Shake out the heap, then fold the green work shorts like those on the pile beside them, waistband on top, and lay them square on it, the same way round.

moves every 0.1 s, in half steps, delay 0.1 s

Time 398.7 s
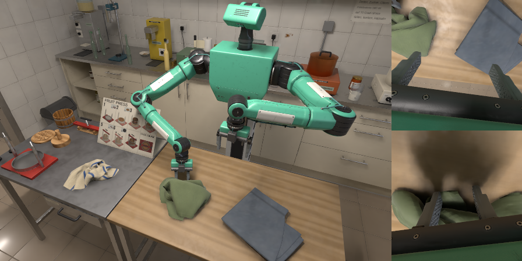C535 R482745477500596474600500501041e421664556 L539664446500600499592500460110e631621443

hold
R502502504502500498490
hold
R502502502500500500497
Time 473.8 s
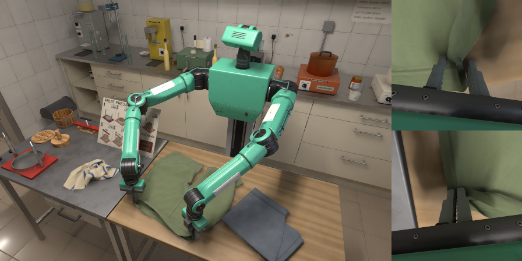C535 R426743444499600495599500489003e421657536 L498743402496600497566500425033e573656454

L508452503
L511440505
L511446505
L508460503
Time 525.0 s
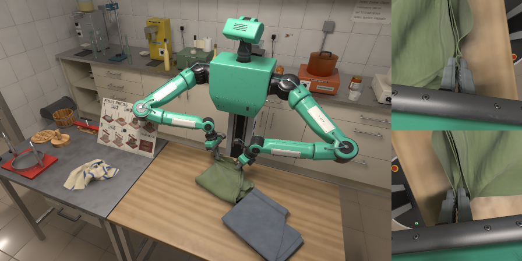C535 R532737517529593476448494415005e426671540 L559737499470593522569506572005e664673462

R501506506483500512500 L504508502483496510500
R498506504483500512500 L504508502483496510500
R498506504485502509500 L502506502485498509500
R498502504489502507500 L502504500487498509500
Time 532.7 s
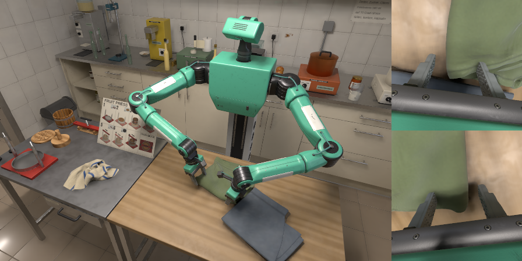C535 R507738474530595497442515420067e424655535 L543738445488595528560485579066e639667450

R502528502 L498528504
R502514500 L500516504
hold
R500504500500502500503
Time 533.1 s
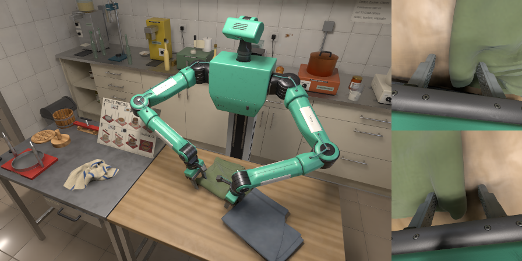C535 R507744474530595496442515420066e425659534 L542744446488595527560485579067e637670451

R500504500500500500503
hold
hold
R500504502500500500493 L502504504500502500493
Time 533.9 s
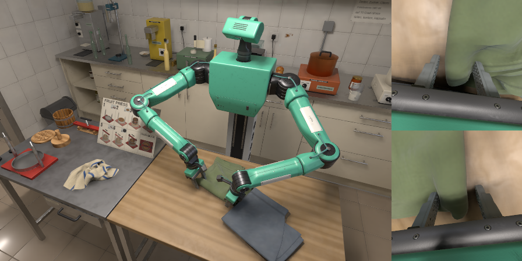C535 R507744475530595496442515420059e425659534 L543744446488596527560486578053e638670451

R507500509500500500493 L507500509
R507500509 L507500509500500500493
R507500507500500500493 L507500509
R505500510 L505500508500500500493
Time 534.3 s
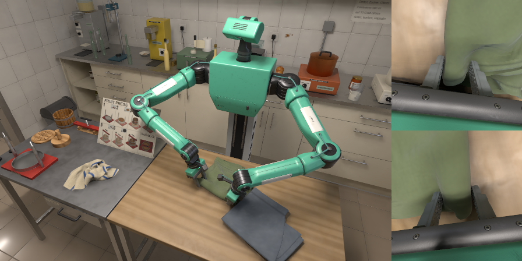C535 R509744476530595496442515420048e425659535 L544744448488596527560485578040e639670451

R505498508500500500493 L505502508
R505498508 L507502507500500500493
R505500508500500500493 L507500509
R505500510 L507500509500500500493
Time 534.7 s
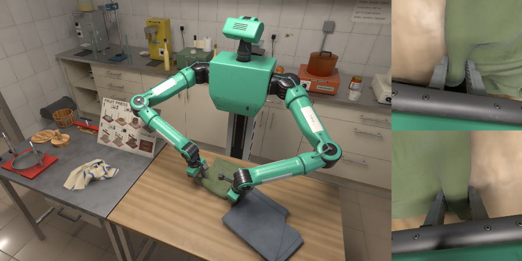C535 R509744477530595496442515420034e425659535 L544744449488595527560485578027e640670452

R507500509500500500493 L507502509
R507500509 L507502509500500500493
R505500510500500500493 L507500509
L505502508500500498493
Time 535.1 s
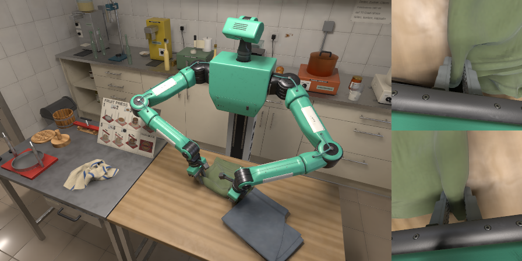C535 R510744478530595496442515420018e425659535 L546743450488595527560486579018e642670452

R503502506500500500493
L502502504
R502502504502500502495
L502502504500500500494
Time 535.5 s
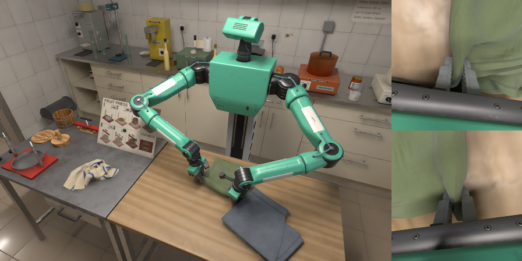C535 R511743479530595495442515420014e425659535 L546743450488596527560485579015e642670452

hold
R500502504500500500500
R500502504500500500495
hold
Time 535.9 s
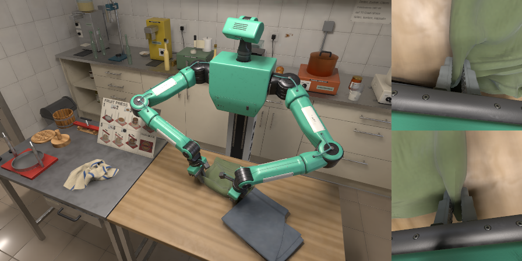C535 R511743479530595496441515420013e425659535 L546743450488596527560486579015e642670452

L502500504
R502490504 L505488506e500490496
R505474506 L505474508
R507456509e496476496 L505458510500500500504
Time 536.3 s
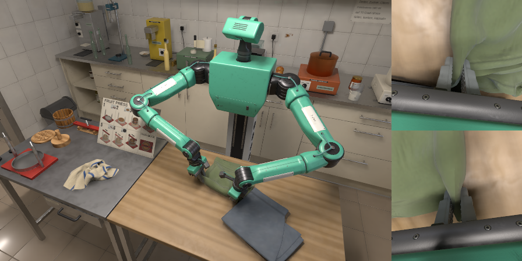C535 R511742479530595496442515420012e425659535 L546742451488596527560485579013e642669452

R509442511500500500504e490464499 L507444509
R509438513 L509438511500500500504
R509438515 L509438515
R512442517 L510442517502502500504
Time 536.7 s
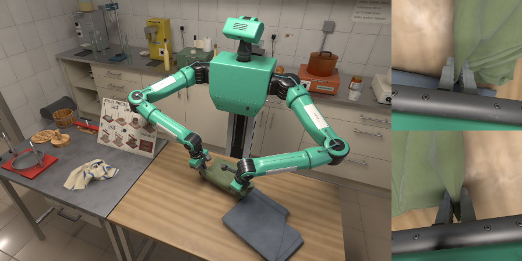C535 R513731481530595496442515420011e423653535 L548731453488596527560486579009e645664451

R512442517 L510442517
R514442519 L512444521500500500500
R514444523 L514444523
R516444525 L517444527
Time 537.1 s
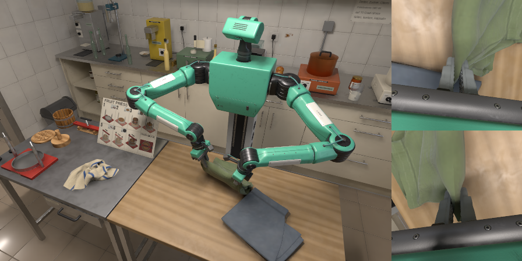C535 R515719485530595497442515420011e422647535 L550719456488596527560486578009e648659450

R519444526 L517444527
R519446528e498472498 L519448528
R519450528e498472498 L519450530
R516460525e498476498 L516458525
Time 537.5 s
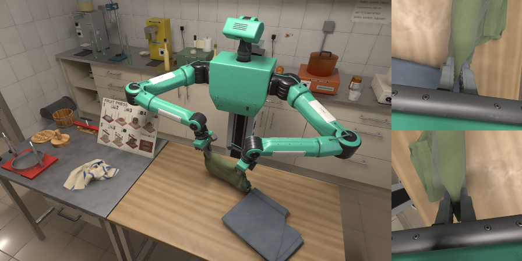C535 R519708490530595496441515420011e421641535 L554708462488596527560486578009e653654451

R512472519 L512470519
R505486512 L505486512
hold
R500498502
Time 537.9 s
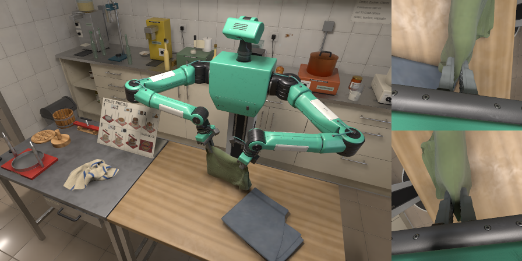C535 R521703493530595497442515420011e421638535 L556703465488596527560486578009e655652451

hold
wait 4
R500496504 L502496504
R503480510 L505480510
R507460515498500500500 L508458517
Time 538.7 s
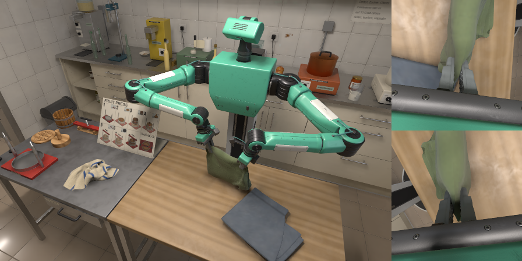C535 R521703493530595497442515420011e421638535 L556703465488596527560485578009e655652451

R510438525 L510438525e506468497
R513426529 L515428531
R515426529 L515426529
R514432525 L514432523
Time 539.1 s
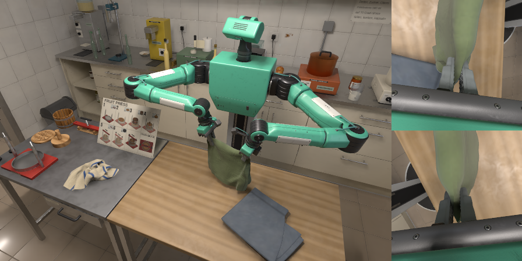C535 R523690498529595496441514420011e421629535 L558690470488596527560486579009e658644451

R514438517 L514438517
R513444513 L511444513
R515452507500500498500 L513452507502502498500
R516458501500502498500e513472491 L516460499
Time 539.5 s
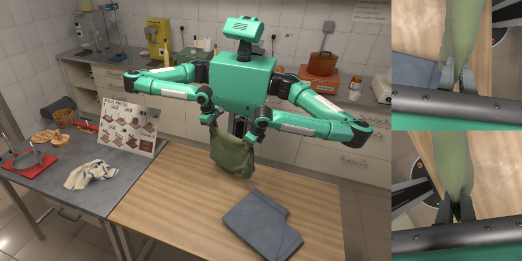C535 R526679501529595496442515420011e422624535 L561678473488596527560486579009e659641451

R527462489 L525464488500504500500
R543464482500504500500 L538464478500504500500
R558468475500506500500 L553468469500504500500
R567472470500506500500 L563472464500506500500e551486527
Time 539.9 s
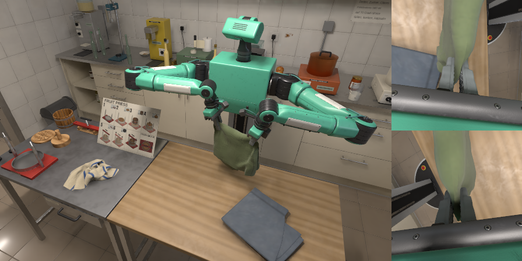C535 R531671499530595496440515421011e427618530 L566671470489596527562485577009e663638453

R573476467 L567476460500506500500e553486531
R571480469498504498500 L565480460500504500500
R567486470498506498500 L561488464500504500500
R562492472498506498500 L557494467500506498500
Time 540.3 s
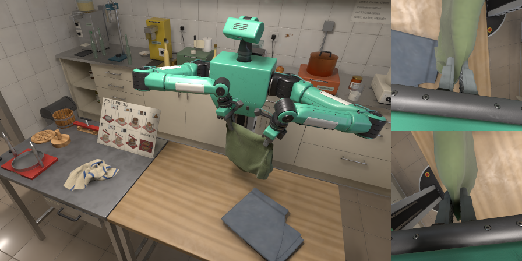C535 R546666492529595495438515423011e440614517 L580666461489595528565485575009e675635460

R558496475500506500500 L555496467500506498500
R558498475500506500500 L553498467500506500500
R558498475 L553498469500506500500
R560498474498504498500 L555498469
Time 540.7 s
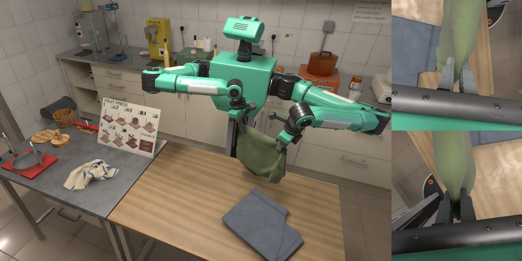C535 R561665485529596494434515426011e456612507 L593665453491595529568485572009e684636467

R560498474498506498500e560492472 L555498469498504498500
R560498474500506498500 L555500467498506498500
R560500474500506500500 L555500467500506500500
R560502474498506500500 L555500467500506500500
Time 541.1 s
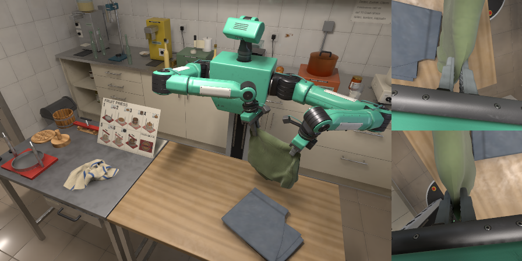C535 R574665478529595493432516429011e469611501 L605666445492595529571485569009e690636473

R560500472498506498500 L555502467
R560500472500506498500 L555502467500506498500
R560502474 L557502467500506498500
R558504475498504500500 L555504469498506500500
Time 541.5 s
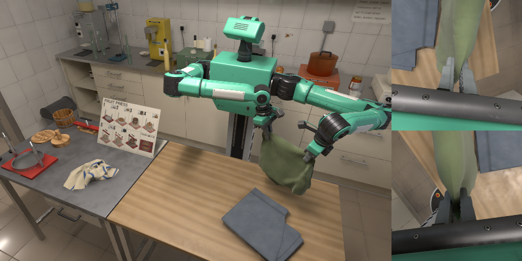C535 R586666473529595492429515431011e478611498 L616666438493595529573485567009e693636476

R546504480498504500500 L544504476
R533502487498504498500 L531502483
R514498497 L511498493500502498500e502494500
hold
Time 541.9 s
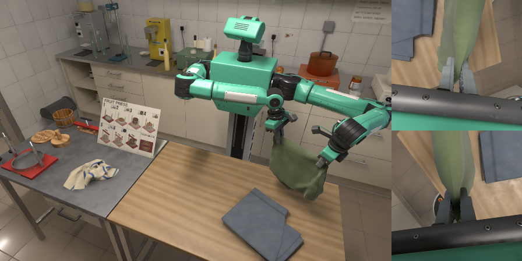C535 R596668468528595491427515433011e489612495 L626668432493595529574485565009e695636479

R496496504
hold
hold
R500498502
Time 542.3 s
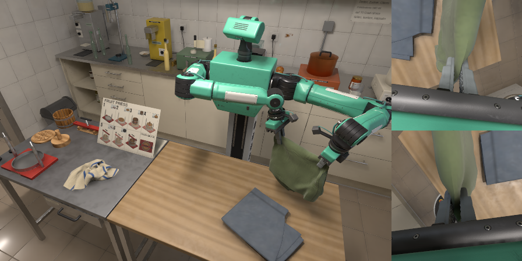C535 R596668468529595490427515433011e490612495 L626668432494595529575485565009e695635479

L500496504
L500496504
hold
hold
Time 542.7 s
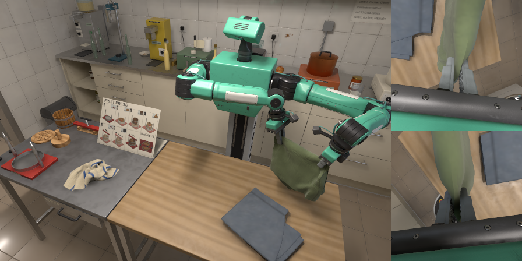C535 R597668467529595490427515433011e490612495 L626668432494595529575485565009e695635479

hold
hold
hold
hold
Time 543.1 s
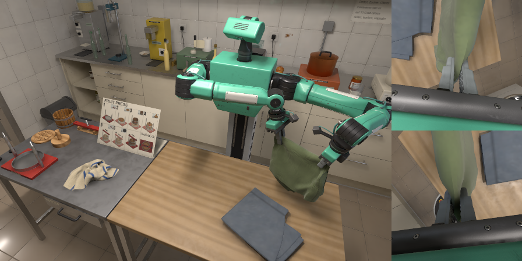C535 R597668467529595490427515433011e490612495 L626668432494595529575485565009e695635479

hold
hold
hold
hold
